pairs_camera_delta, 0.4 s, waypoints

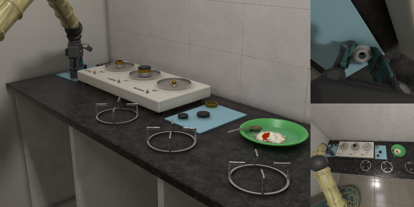R -399 -155 2147, 2 94 34, -15 34 -93, 47. Base. Camera 597, -2 -94 -34

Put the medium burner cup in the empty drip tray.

position x=+4 y=-27 z=-13 rotation rx=+0.0 ry=+0.5 rz=+0.2 grip=-6 | base forward=+1 left=+0 turn_left=+0.0
